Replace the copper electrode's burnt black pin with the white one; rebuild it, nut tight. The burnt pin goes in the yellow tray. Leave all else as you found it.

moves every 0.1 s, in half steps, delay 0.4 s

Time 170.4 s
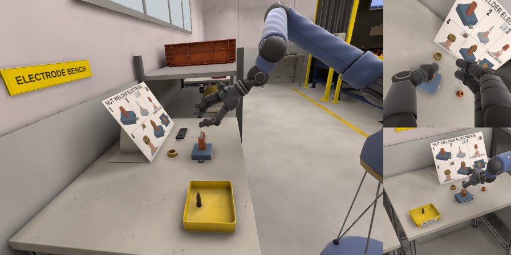C523 R503568441420559510482460590038t500469677i515529678m485529678e606473522

R508544574490504497500e544568576
R506566554490504497500e526570559
R503570530494504499500e509556540
R502558508496502500500e497542521
R503540499e493530512
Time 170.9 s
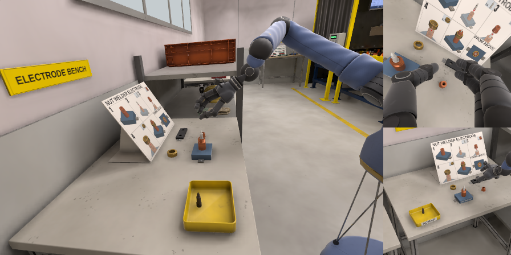C523 R505572467422562507484469594038t500469677i515530678m485529678e623486549

R504526498e495522509
R504512498e499514506
hold
hold
hold
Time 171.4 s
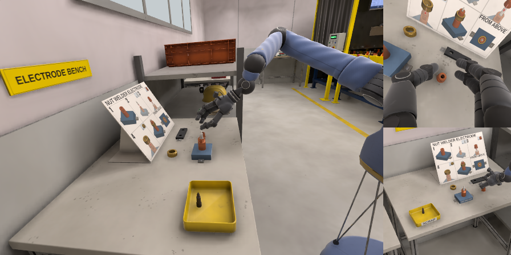C523 R505588474423563505485474595038t500469677i515530678m485529678e624498557

hold
R499512497499500502500t500501500
R499528497499502502500t500504499i500497500m500498500
R501538498t500502500i500498500e487542511
R502540497t500503500e489558519
R503534499t500499500e494546518
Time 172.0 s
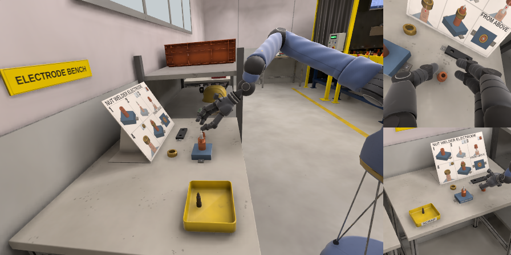C523 R505589473423563505485474595038t500469677i515530678m485529678e624499558

R503520499t500499500e497526510
R502506497
R502500497
hold
Rt500504500i500496500m500496500
